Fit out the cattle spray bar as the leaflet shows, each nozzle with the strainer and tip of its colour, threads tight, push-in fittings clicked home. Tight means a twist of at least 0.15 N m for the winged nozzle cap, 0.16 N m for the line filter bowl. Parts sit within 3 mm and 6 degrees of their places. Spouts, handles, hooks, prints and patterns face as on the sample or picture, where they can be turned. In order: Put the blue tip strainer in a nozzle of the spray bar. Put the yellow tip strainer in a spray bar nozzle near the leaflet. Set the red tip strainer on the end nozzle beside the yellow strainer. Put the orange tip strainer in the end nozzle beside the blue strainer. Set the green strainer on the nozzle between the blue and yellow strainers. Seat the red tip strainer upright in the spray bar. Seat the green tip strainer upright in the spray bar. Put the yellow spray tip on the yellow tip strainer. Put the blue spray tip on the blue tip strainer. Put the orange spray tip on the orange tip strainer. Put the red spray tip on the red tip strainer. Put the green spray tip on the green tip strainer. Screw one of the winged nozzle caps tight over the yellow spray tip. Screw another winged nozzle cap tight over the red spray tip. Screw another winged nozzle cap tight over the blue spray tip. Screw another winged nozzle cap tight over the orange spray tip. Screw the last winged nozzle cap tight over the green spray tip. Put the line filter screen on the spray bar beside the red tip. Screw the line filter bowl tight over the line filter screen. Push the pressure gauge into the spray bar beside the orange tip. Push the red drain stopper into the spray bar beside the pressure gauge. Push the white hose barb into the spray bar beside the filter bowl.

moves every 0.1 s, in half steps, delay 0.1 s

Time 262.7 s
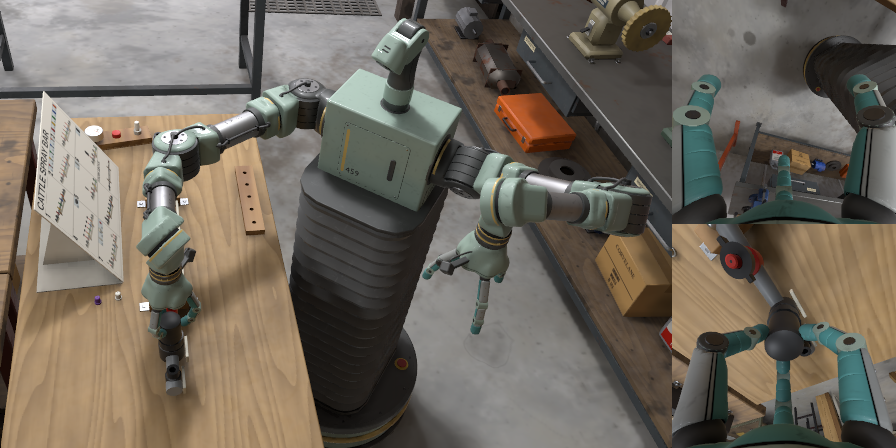C545 R451784452500600500557500418039t500473645i524514646m476513646e446732522 L594736448500600500411500546142t500582647i571459647m429459647e659693471

R501494504500634500500
R501494504500628500500t500508497i487494495m513494495
R501496504500590500500t500503499i496498498m504498498
R501498504500540500500t500499500i500501500m499500500
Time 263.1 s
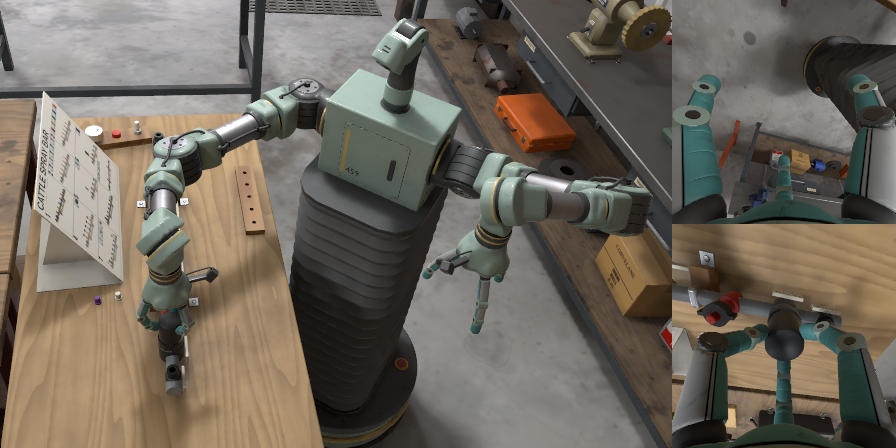C545 R451784452500600500482500402039t500473645i524514646m476514646e446735522 L594736448500600500411500546142t500582647i571459647m429459647e659693471

R501498504498470500500t500498500i501501500m498501500
R501498504500414500500t500497500i502501500m497501500
R501498504500380500500t500497500i503501500m498502500
R501500504500370500500
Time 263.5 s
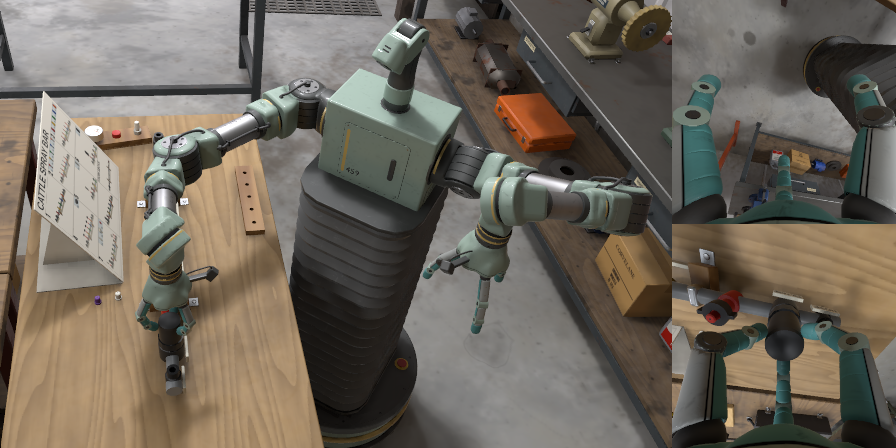C545 R451784452500600500502500400045t500470646i526516646m473515646e446735522 L594736448500600500411500546142t500582647i571459647m429459647e658693471

R499498504500368498500m499501500
R499498504500366500500t500499500i502501500
R499498504500366500500t500498500m499501500
R501498504500366500500m499501500
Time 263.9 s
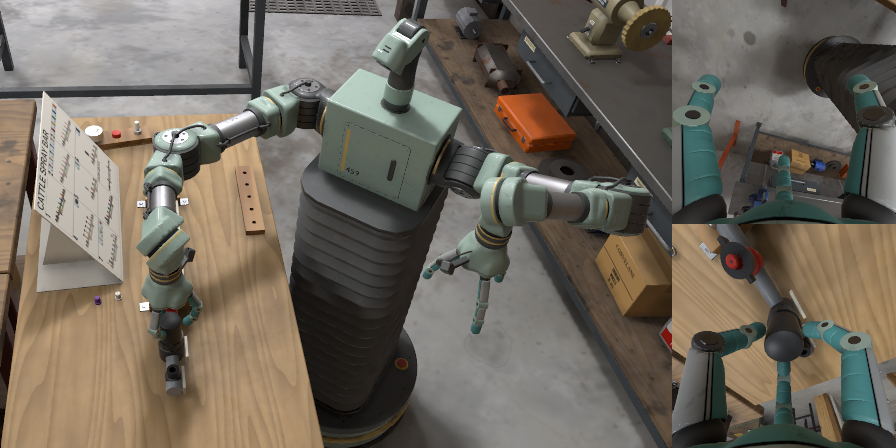C545 R451784452500600500574500432049t500468646i529517646m472516646e446731522 L594736448500600500411500546142t500582647i571459647m429459647e658693471

R501498504500368498500t500498501
R498496502500368498500
R498498502500368500500
R501498504500366500500e507492494
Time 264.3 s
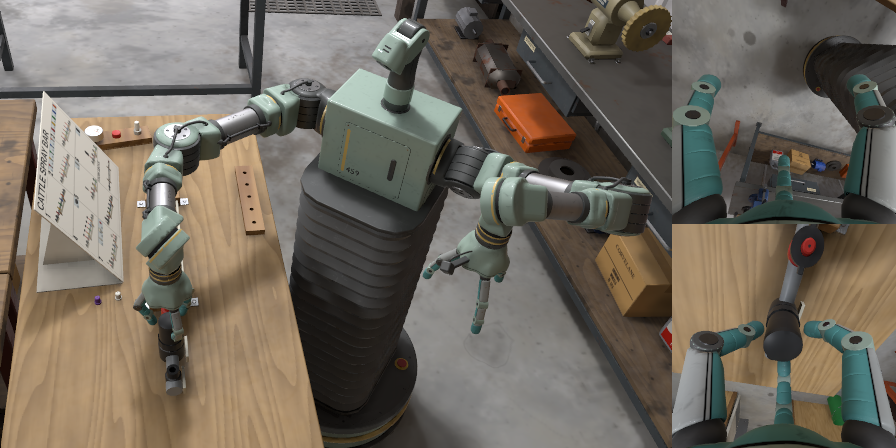C545 R451784452500600500600500506052t500466647i529517646m471517646e446728523 L594736448500600500411500546142t500582647i571459647m429459647e658693471

R501498504498366500500
R501498504500366500500
R499498504500368500500
R501496504500368500500
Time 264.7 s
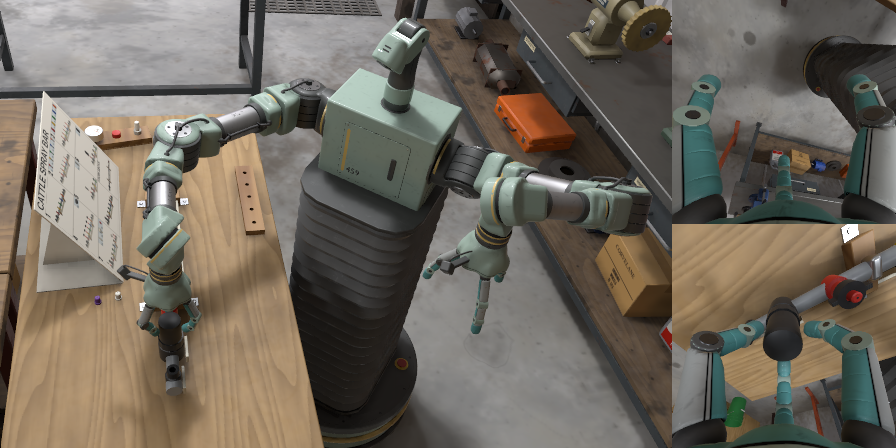C545 R451784452500600500564500577052t500466647i529517646m471517646e446726523 L594736448500600500411500546142t500582647i571459647m429459647e658693471

R501496504500368498500t500505499i495497499m505497499
R501496504500374498500t500502500i498499500m502499500
R498498502500412500500t500505499i494496499m506496499
R498498502498454500500t500500501i501500501m499500501
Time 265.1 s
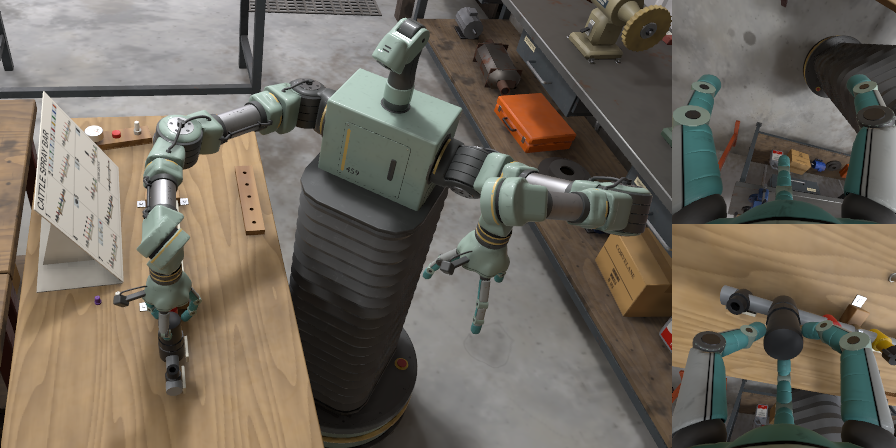C545 R451784452500600501492499600047t500468646i527516646m473515646e446723523 L594736448500600500411500546142t500582647i571459647m429459647e658693471

hold
Rt500503501i501501501m502499501
Rt500506500m504498500
Rt500506500m505498500
